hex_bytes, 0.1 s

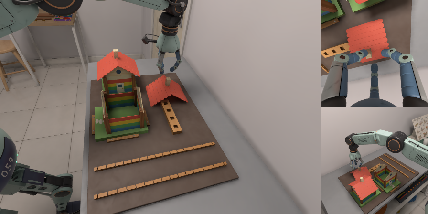R 51 374 629, 0 100 0, 52 0 85, 38, tips 0 -27 147, 24 14 146, -24 14 146. Base. Camera 1320, 6 70 71, 100 -8 0

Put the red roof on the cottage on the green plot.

7A97E0801800800800BA9800800800800800800800800800800800800
